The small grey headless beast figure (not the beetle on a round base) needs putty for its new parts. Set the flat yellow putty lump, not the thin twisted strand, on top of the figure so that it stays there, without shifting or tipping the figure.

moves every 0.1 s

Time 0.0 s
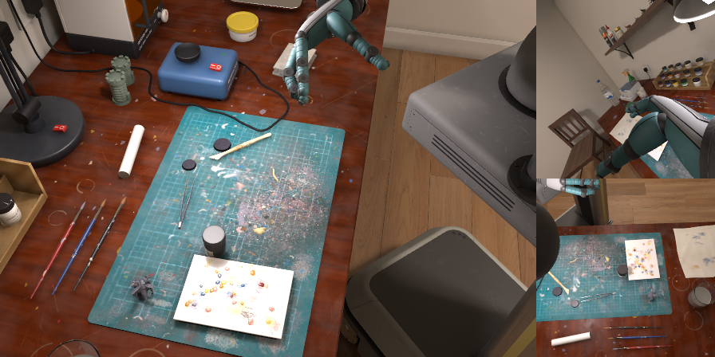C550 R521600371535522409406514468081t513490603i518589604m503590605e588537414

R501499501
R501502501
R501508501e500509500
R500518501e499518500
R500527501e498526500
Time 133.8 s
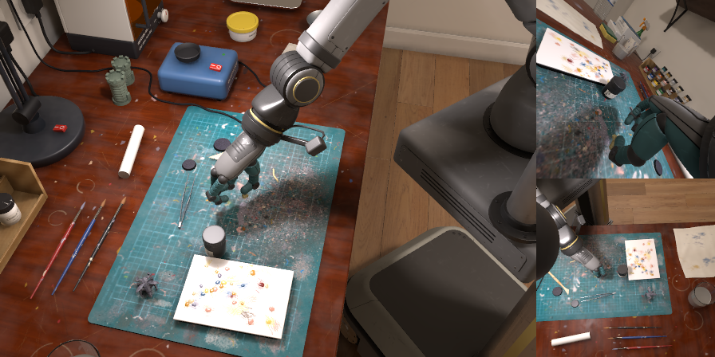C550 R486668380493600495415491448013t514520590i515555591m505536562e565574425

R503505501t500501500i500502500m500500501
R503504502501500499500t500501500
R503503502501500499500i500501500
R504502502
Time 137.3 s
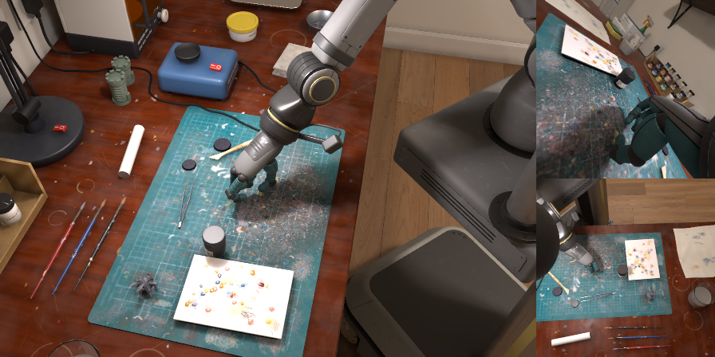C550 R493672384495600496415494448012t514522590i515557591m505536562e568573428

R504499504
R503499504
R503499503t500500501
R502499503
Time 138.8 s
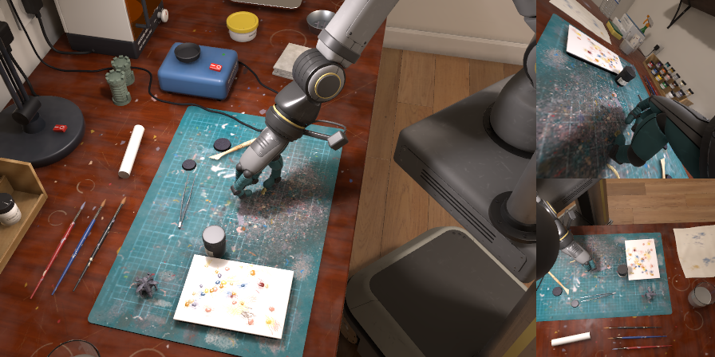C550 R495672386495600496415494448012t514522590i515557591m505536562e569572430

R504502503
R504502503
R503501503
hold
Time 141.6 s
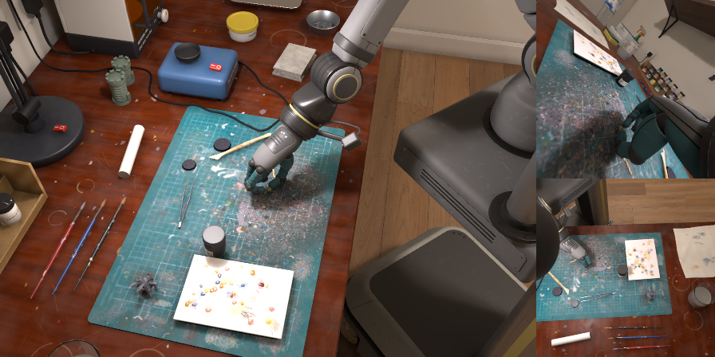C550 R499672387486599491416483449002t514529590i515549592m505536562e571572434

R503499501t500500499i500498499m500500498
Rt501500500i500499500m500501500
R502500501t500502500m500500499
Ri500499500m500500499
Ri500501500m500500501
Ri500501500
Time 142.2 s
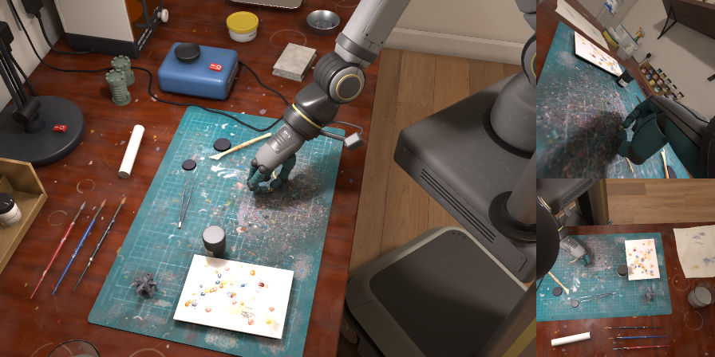C550 R500672387485598490416482449000t514530590i515549592m505536562e572572435

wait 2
R500500501
R501501501501500499500
R501501501502500497500
R501501501502500497500
R501501501502500497500
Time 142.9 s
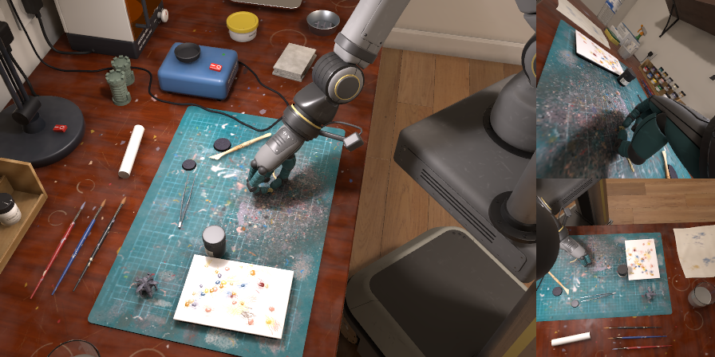C550 R500673387487599492416485448000t514530590i515549592m505536562e571572434

R501501501502500497500
hold
hold
hold
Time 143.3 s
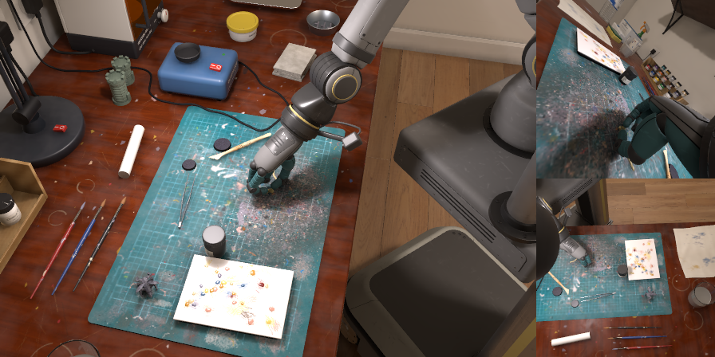C550 R500673387490599493415488448000t514530590i515549591m505536562e571572433

hold
R500500501501500498500i500499500
R501500501502500497500
R501500501503500495500
R501500501503500495500
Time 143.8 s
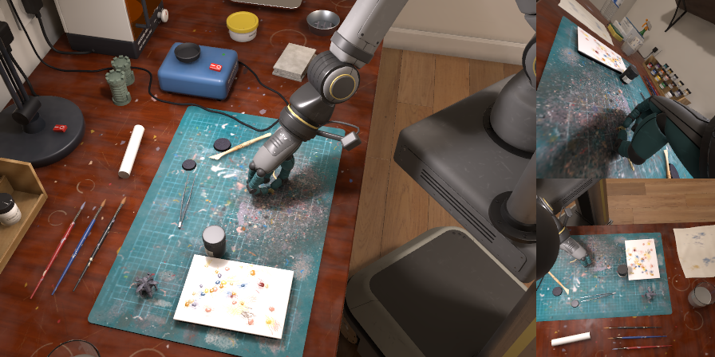C550 R500673388493600495415491448000t514530590i515548591m505536562e571571431

hold
Ri499500501
hold
hold
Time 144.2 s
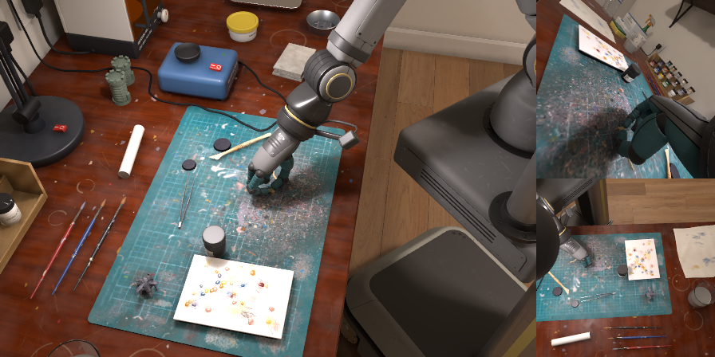C550 R500673388496600497415495448000t514530590i515548592m505536562e571571430

R501500502501500499500t500497500i499504500
R502501502502500498500t500495500i499507500
R503501503502500497500i498508500
R503501502502500496500
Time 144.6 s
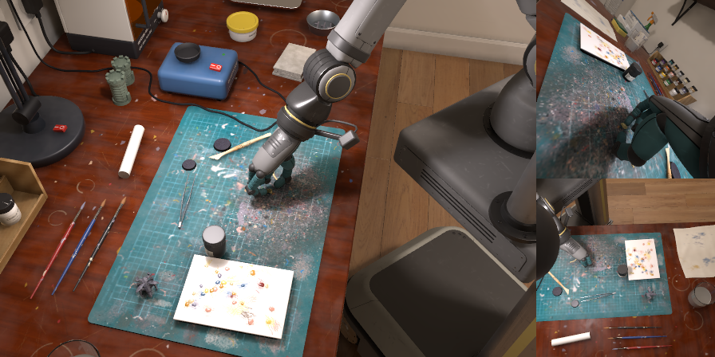C550 R501674388498600498415497448007t514526590i515554591m505536562e571571429

R503501502i499505500
hold
R502500501501500499500i499502501
R501500501i499502501
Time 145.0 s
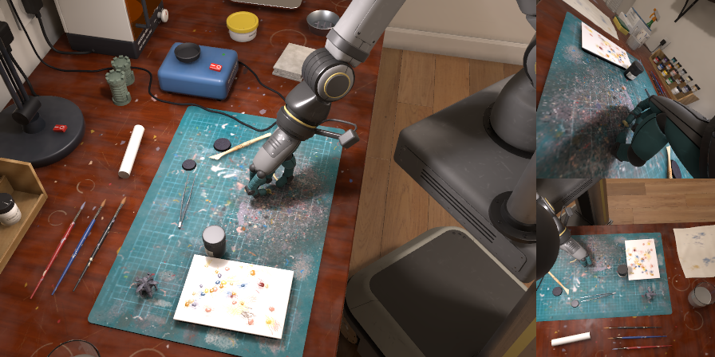C550 R501674388500600500415500448010t514525590i514557591m505536562e571570429

Rt500501500i500499500m500500499
Rm500500498
hold
Rm500500498
Rt500499500i500499501m500500502
R500500500m500500501
R499500500
R498500499t500501500m500500498
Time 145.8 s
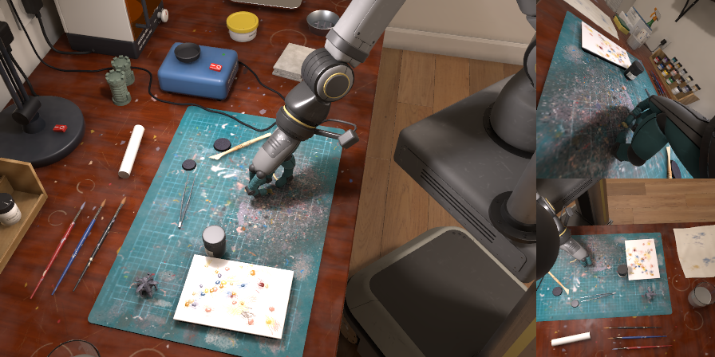C550 R501674388500600500415500448009t514525590i515555591m505536562e571570428

hold
Rm500500498
Rt500499500i500500501m500500502
hold
R500499501
hold
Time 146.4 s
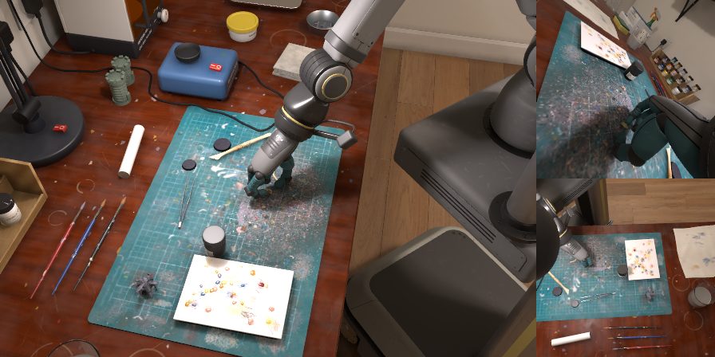C550 R501674388500600500415500448008t514525590i515554591m505536562e570570428

R500498500
R499498499
R498499499i499501501
R497499499
hold
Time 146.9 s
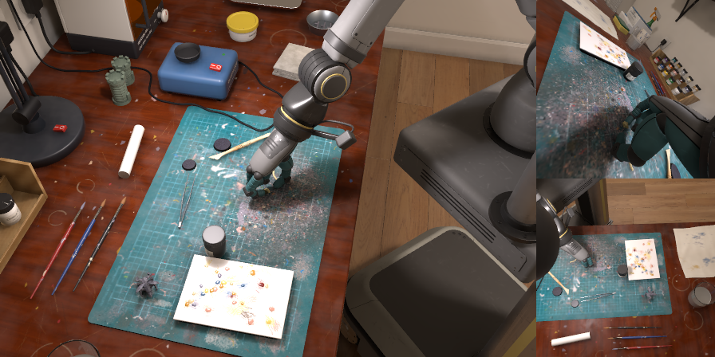C550 R500674387501600500415501448008t514525590i514555592m505536562e570570428

hold
Ri500500499
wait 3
R500498500
R500497500
R500495500
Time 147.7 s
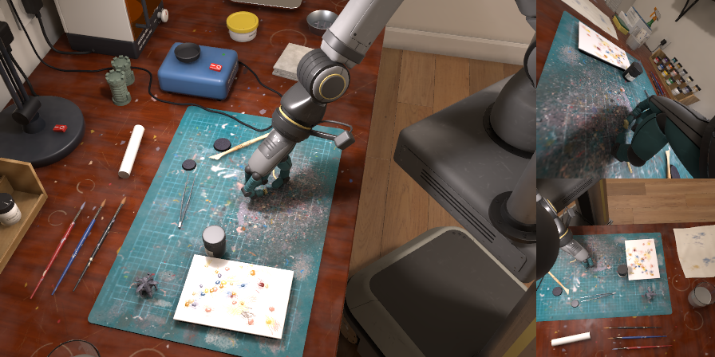C550 R500673387501600500415501448009t514524590i515555591m505536562e570570428

R500494501
R500494501
R500495500
R500496500
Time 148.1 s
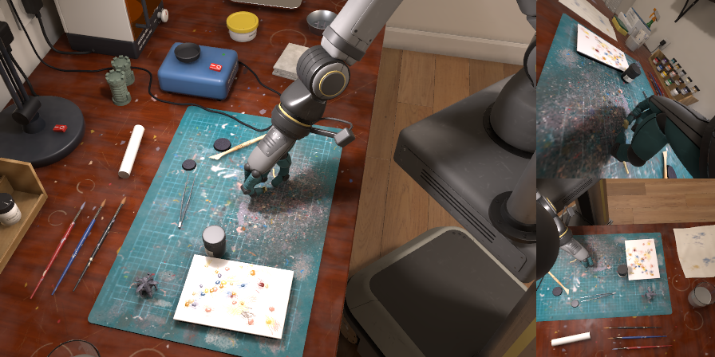C550 R499672387501600500415500448009t514524590i515555591m505536562e571570428

hold
hold
hold
R500496501498500503500
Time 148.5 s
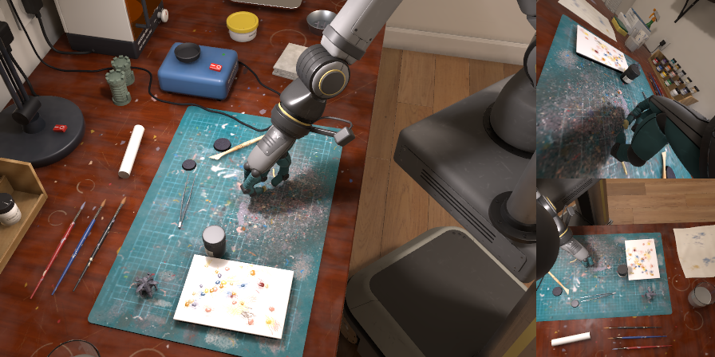C550 R499671387500600500415500448009t514524590i515555591m505536562e571570428

R499492500496500507500
R498488499493500511500
R497486498491500514500
R497487499491500514500
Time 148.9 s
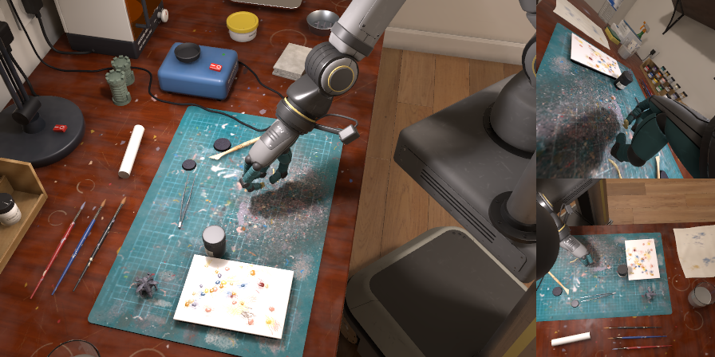C550 R498668386489599493416487448009t514524590i515555591m505536562e573570431

R497489499492500512500
R498492499494500508500
R499495499497500505500
hold
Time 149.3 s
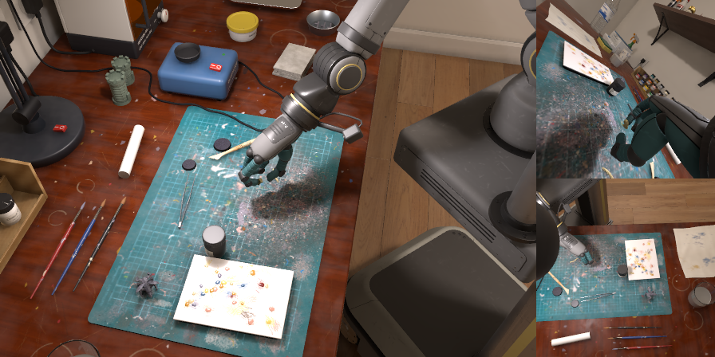C550 R497666386480597488417477449009t514524590i515555591m505536562e574571436

hold
hold
hold
Ri500499500
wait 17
R499499500501500498500t499494500i499506500
R498499499502500496500t499490501i498512500
R497499497503500494500t498486502i498516502
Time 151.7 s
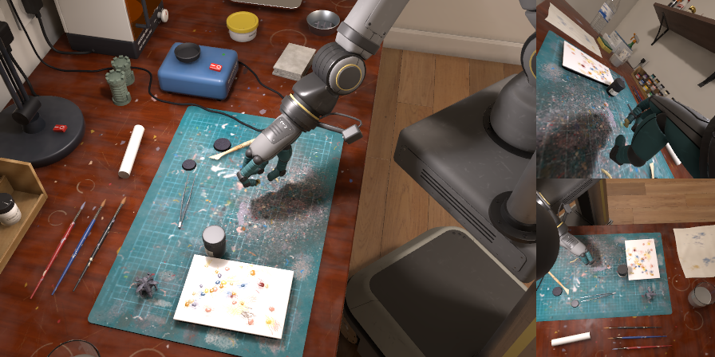C550 R497665385481598488417478449016t514520590i514559591m505536562e574571435

R496498497504500493500t499485507i499517508
R496498496504500493500t500485510i500514510
R496497496504500493500t500489508
R497498496504500494500
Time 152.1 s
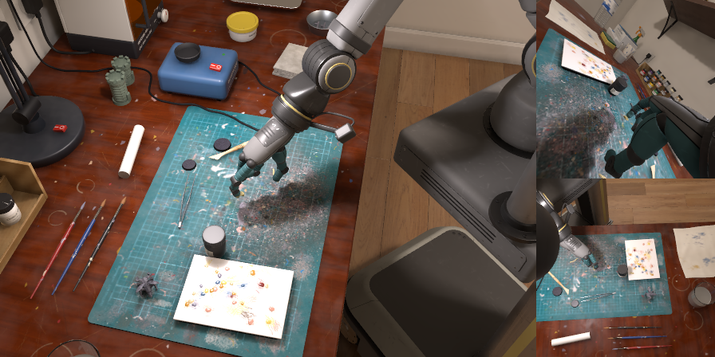C550 R496665384489599492415487448043t513502600i513579601m505536562e573570431

R497498496504500494500
R496498497505500494500
R496498497505500493500
R496498497504500493500
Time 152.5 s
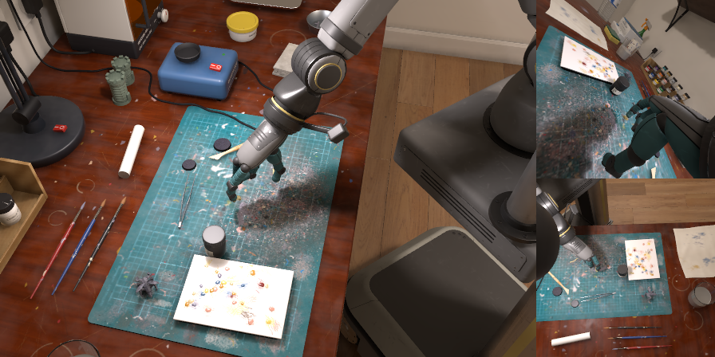C550 R495665383496600497415495448045t513500601i513579602m505536562e571569427

R497498497504500494500
R498498497503500495500
hold
hold
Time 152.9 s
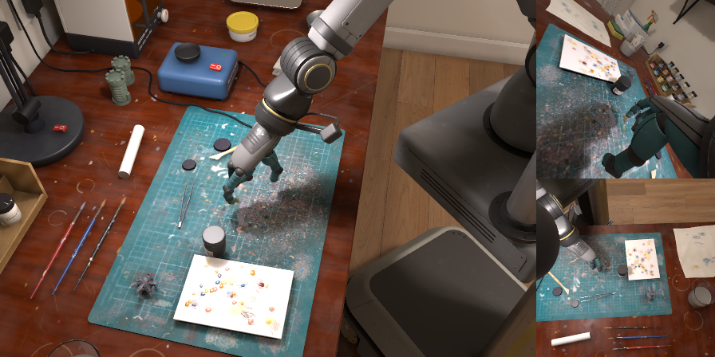C550 R494665382502600501415502448045t513500601i513579602m505536562e570569424

R501499501500500500500
hold
hold
hold
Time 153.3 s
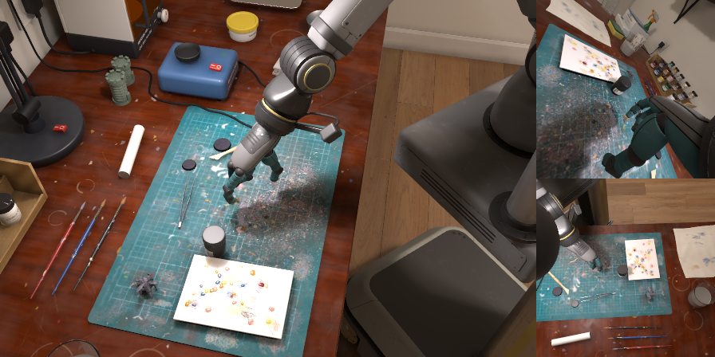C550 R494665382502600501415502448045t513500601i513579602m505536562e570569424

R499503500
R499507500
R498510499
R499511500
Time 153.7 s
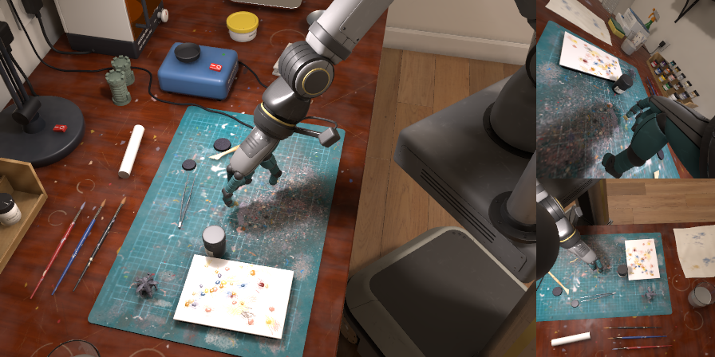C550 R493667382502600501415502448045t513500601i513579602m505536562e569570424

R500509500
R501508501
R501506502
R502504502
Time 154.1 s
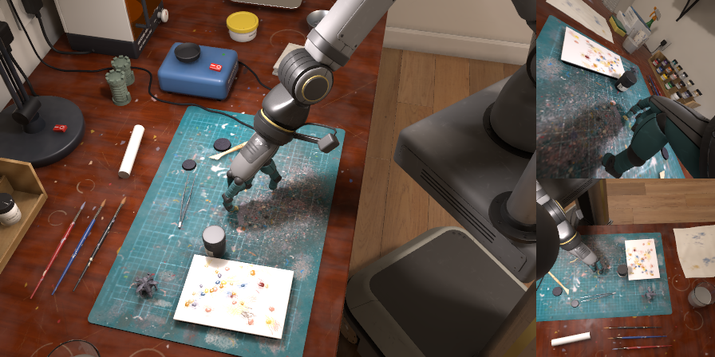C550 R493670382502600501415502448045t513500601i513579602m505536562e567571423

R503502502
R504501503
R505500503
R504500503
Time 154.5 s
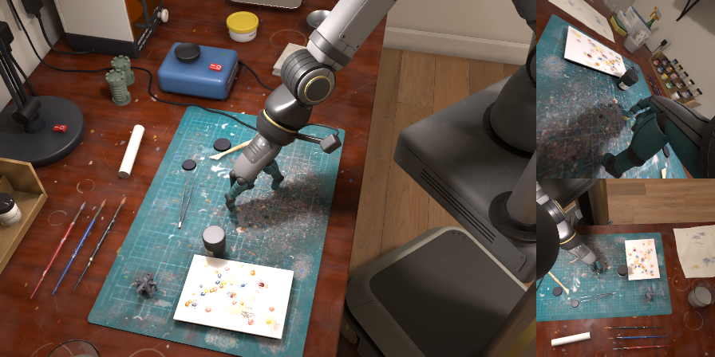C550 R494670382502600501415502448046t513500601i513579602m505536562e568571424

hold
R502499502
Ri499500501
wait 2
R500498500i500499500
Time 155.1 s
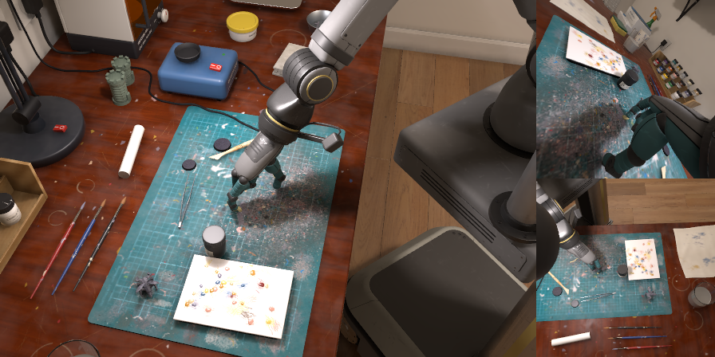C550 R495670383502600501415502448046t513500601i512580603m505536562e568571424

R500497500
R500495500i500499500
R500494501
R500495501
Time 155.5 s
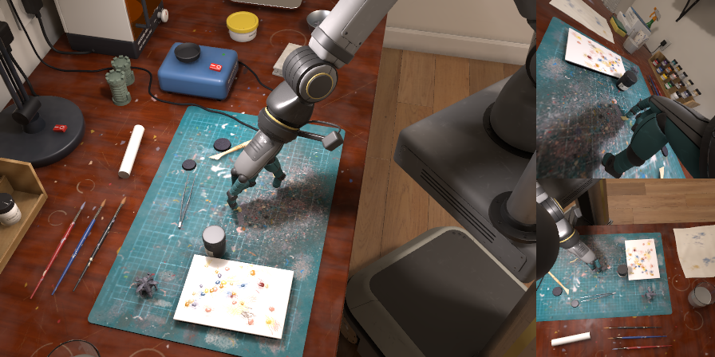C550 R495669383502600501415502448045t513500601i512579603m505536562e569570424

hold
hold
hold
R499498500499500501500t500502499i500498497
R498497500498500502500t500507492i500492490
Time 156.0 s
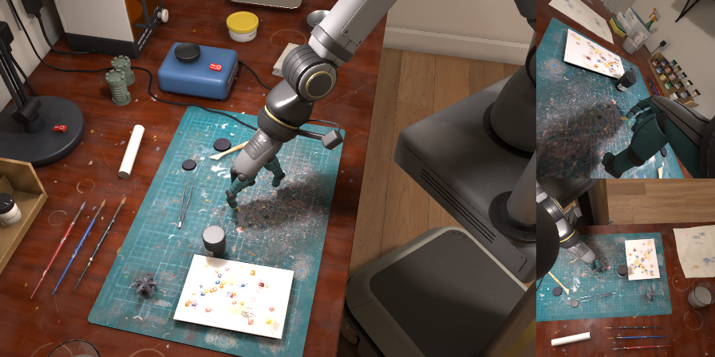C550 R494668383502600501415502448043t513501601i512577601m505536562e569570424

R498496500498500503500t500512489i500489489
R498495500498500504500t500511491i501490492
R498495500498500504500t500510495i501490497
R497495499497500504500t501506499i501495500
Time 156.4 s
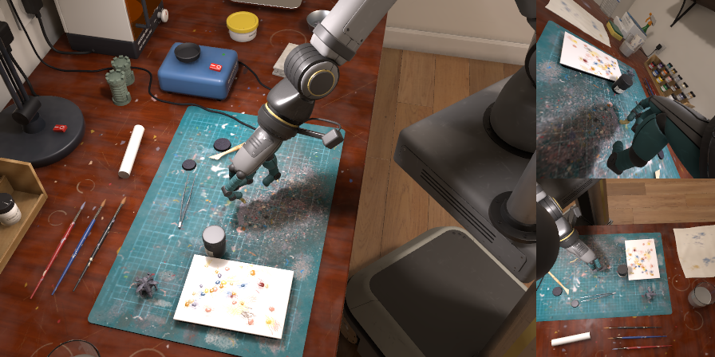C550 R493667382498600499415497448023t513515590i513563591m505536562e569570425

R497495499497500504500i501495500
R497496499497500504500i501495500
R497496500497500504500t500501500
R497497500497500504500t500502500
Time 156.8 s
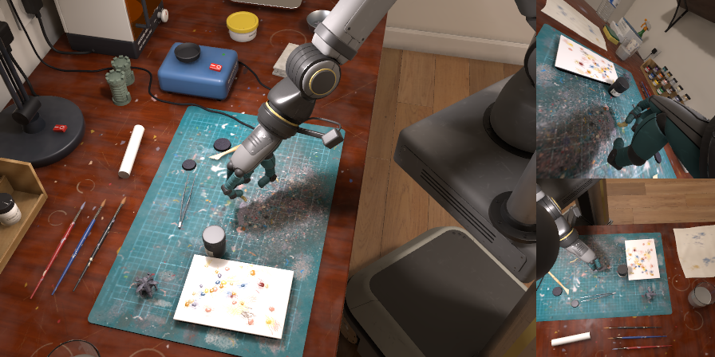C550 R492666382494600495415492448017t514517591i514558592m505536562e570570427

R497499500498500504500t500504500i500499500
R497500499498500504500t500500499i500499500
R497502499498500504500t500500499i500498499m500500499
R497502499497500504500t500500499i500499500m500500501
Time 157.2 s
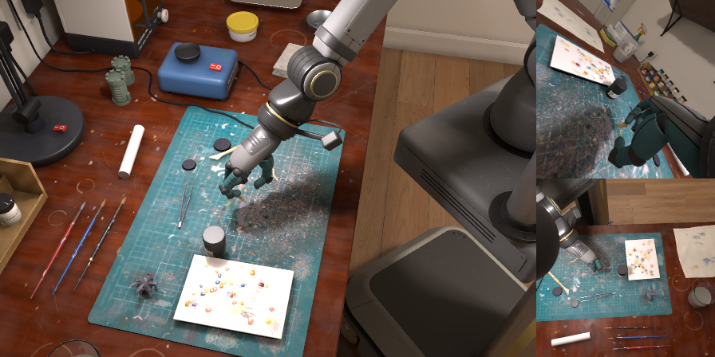C550 R491666381489599493415487448015t514519590i515556591m505536562e569571428

R497502499497500504500t500501500i500499500m500500499
R497502499497500504500m500500499
R497502499498500504500t501501500i500501500m500500501
R497502500498500504500t501502500m500500501
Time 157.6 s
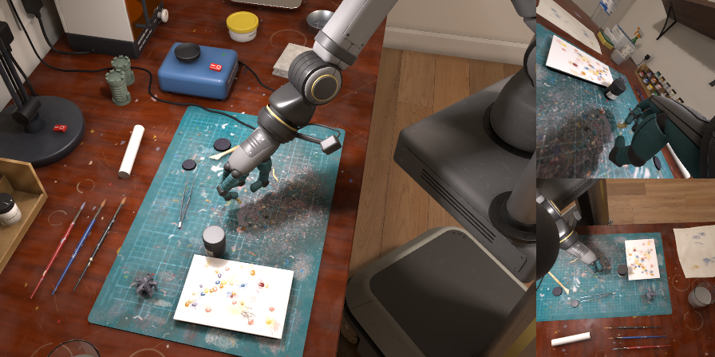C550 R490667380485598490416482449014t514520590i515556591m505536562e568573429

R498501500498500503500
hold
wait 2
Rm500499500
Rm500500501
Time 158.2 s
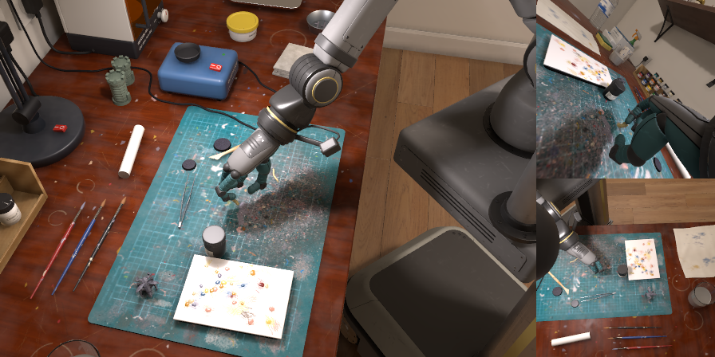C550 R489667380483598489416480449012t515522590i514557591m505536563e568573430

hold
hold
Rm500500501
hold
Rm500500501
Rm500500501
hold
Rm500500501
hold
Rm500500501
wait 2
Rm499498505
hold
Rm500498505
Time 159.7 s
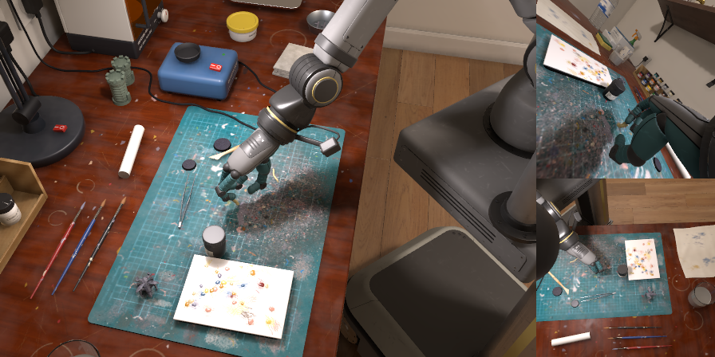C550 R489667380483598489416480449011t515522590i515557591m505534569e568573430

Rm500499506
Rm500499506
Rm500499506
Rm500500506
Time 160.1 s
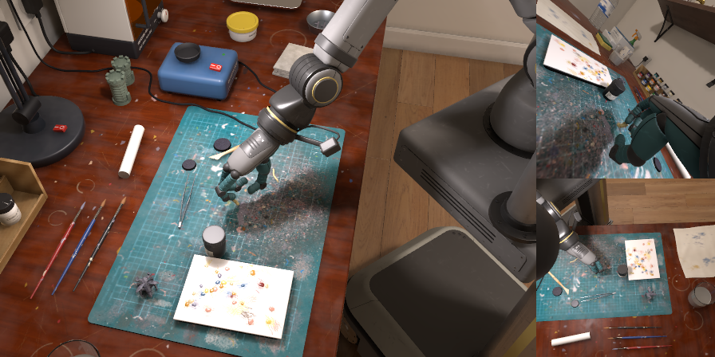C550 R489667380483598489416480449011t515522590i515557591m505533576e568573430

Rm500500506
Rm500499505
Rm500500506
Rm500501506
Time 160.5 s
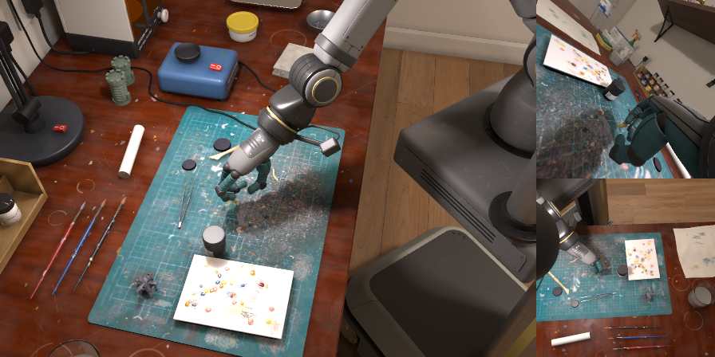C550 R489667380483598489416480449010t515522590i515557591m505532584e568573430

Rm500502506
Rm499502506
Rm499502506
Rm500502506
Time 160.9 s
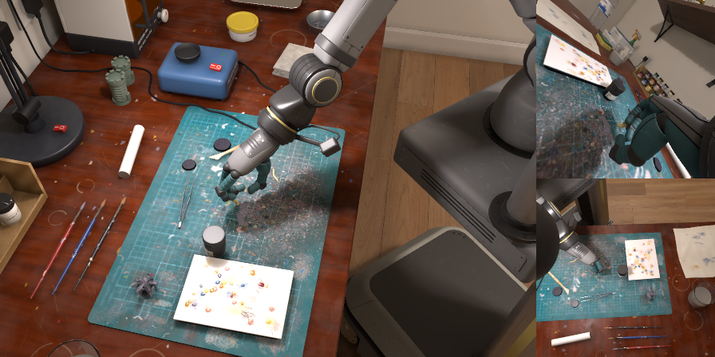C550 R489667380483598489416480449011t515522590i515558592m504534591e568573430

hold
hold
hold
R499499500501500498500t500504501i500494500m501499480
R498498499503500496500i500489500m502503469
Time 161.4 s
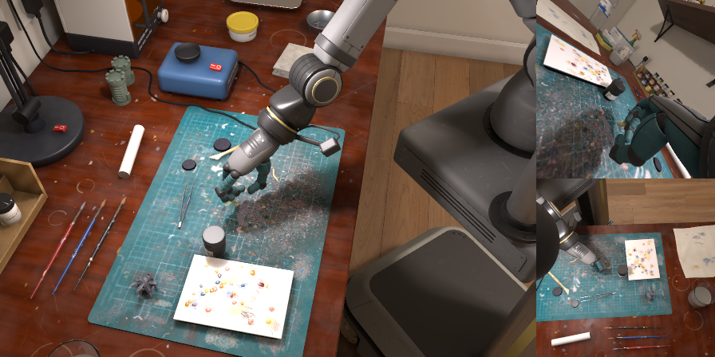C550 R489667380484598489416480449010t515523590i515558592m503532589e567573430

R496497498504500495500t500505500i500494499
R496496498504500494500t500505499i500494499
R496496498504500494500t500501499i500498499m500502497
R496497498504500494500t501503499i501496499m500501498
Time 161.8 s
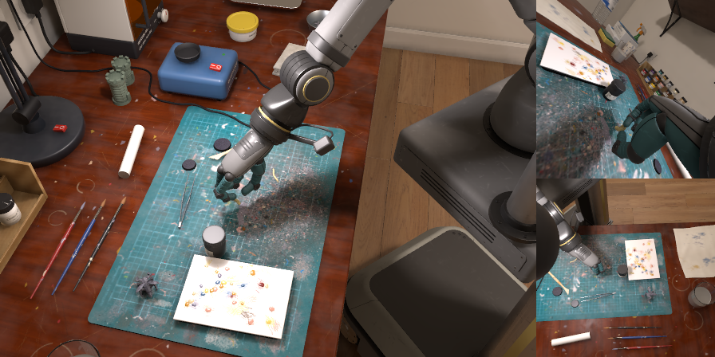C550 R488667380489599493415488448003t515528590i515550592m506536563e567573426

R496497498504500494500t500501500i500498500m500501500
R495497498504500493500t500503500
R495497498504500493500t500500499i500498500
R496497498504500494500t500501500i500500501
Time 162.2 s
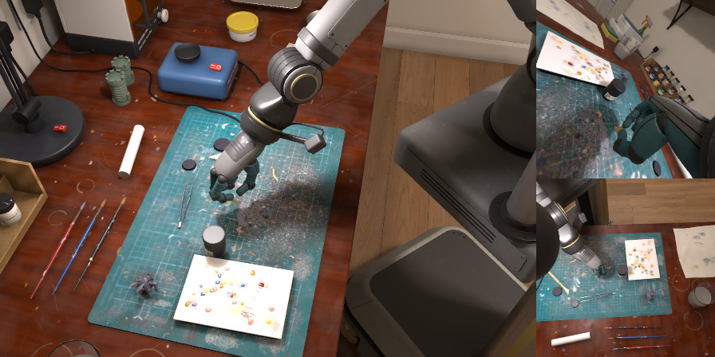C550 R486666379497600498415496448000t515530590i515548592m506537562e565573423

R497498499503500496500i500498499
Rt500501501i500501500
hold
hold
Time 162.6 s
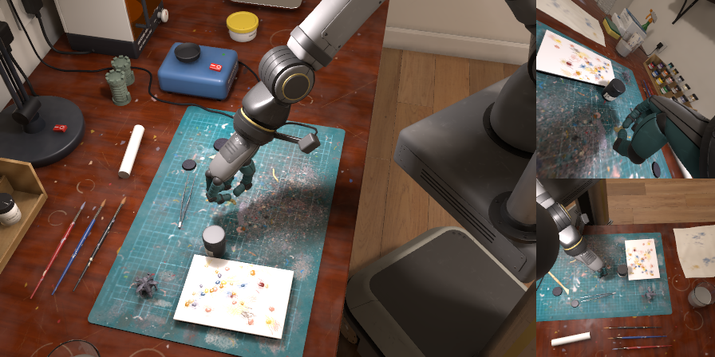C550 R486666378500600500415500448000t515531590i515548592m506537563e565573421

hold
Rt504500500
hold
hold
Rt504499500
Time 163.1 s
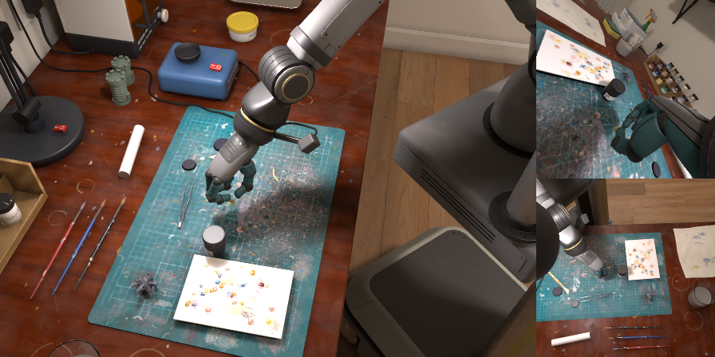C550 R486666378500600500415500448000t519530591i515548592m506537563e565573421

hold
Rt503499500
Rt503500500
Rt503500500
Rt503500500
hold
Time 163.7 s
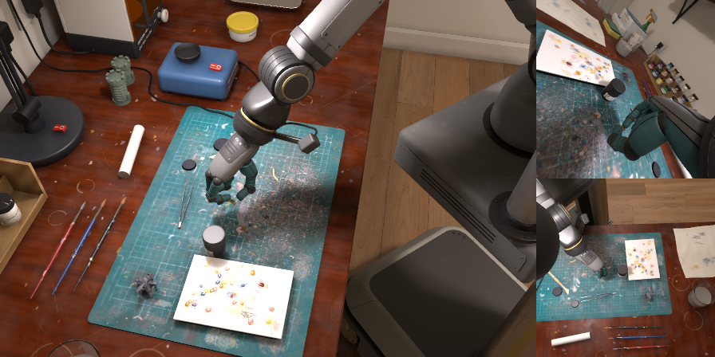C550 R486666378500600500415500448000t525530590i515548592m506537563e565573421

hold
Ri501497501
hold
hold
Ri501497500
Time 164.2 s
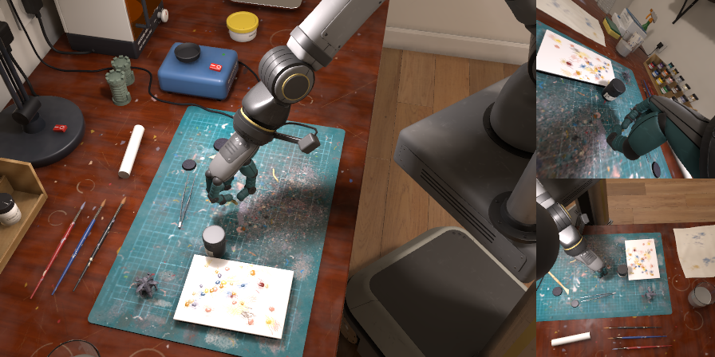C550 R486666378500600500415500448000t525530590i516545593m506537563e565573421

Ri501497500
Ri501498501
hold
Ri500500501
Ri500501502
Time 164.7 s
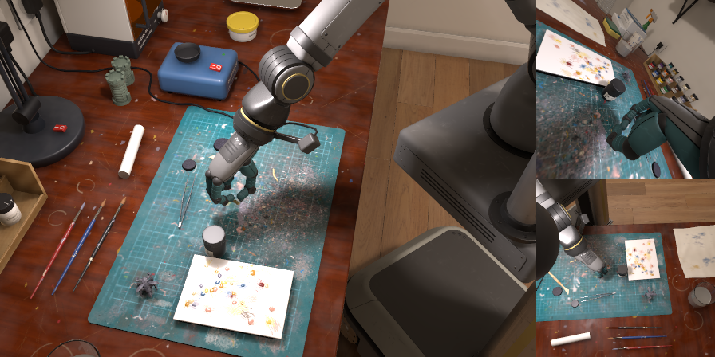C550 R486666378500600500415500448000t525530590i517543594m506537563e565573421

hold
hold
Ri500501502
Rt498500500
Ri500502501
Rt498500500i500502502
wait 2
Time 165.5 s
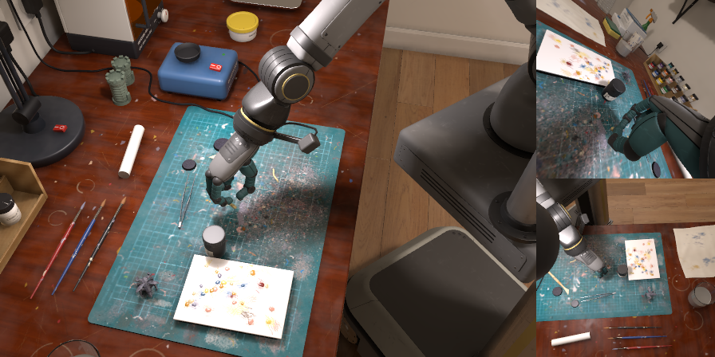C550 R486666378500600500415500448000t523530590i518548600m506537563e565573421

Ri500501501
Ri500502501
Ri500502501
Ri500501501
Ri500501501
Ri500501501
Ri500501501
Ri500501501
Ri500501501
Ri500501501
R499498499i500501501
R495496498i500502501
R490493495
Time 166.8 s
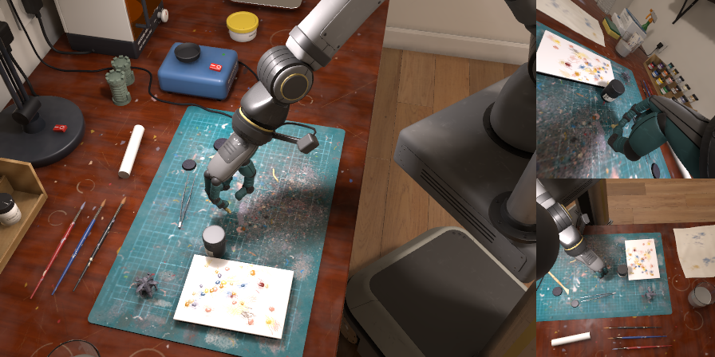C550 R485665378500600500415501448003t523530591i518552603m506537563e564573421

R484491492i500502501
R477490488
R471490483i500501501
R468491480500501500500i500501501
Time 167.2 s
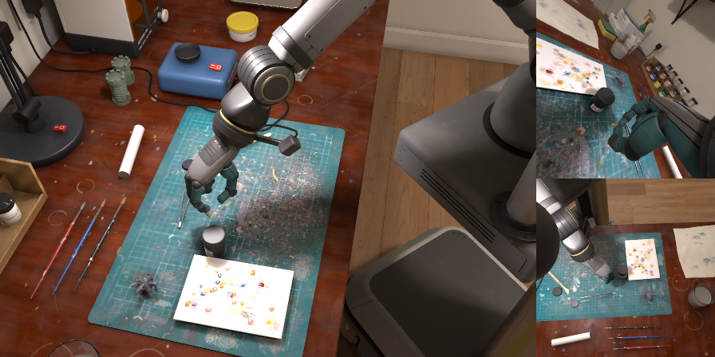C550 R477662374501600500415501448004t523530591i518554604m506537563e561576419

R466492478500504500500i500501501
R466494477500506500500i500502501
R466495476500508501500i500502501
R466496474500509501500
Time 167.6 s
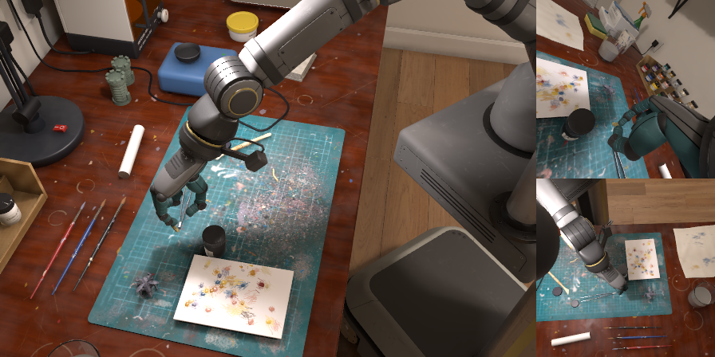C550 R466661366501600500412501453005t523530591i518556605m506537563e555583411

R467496473500509501500
R469497471500509501500
R472499469500509501500
R479501467500509501500
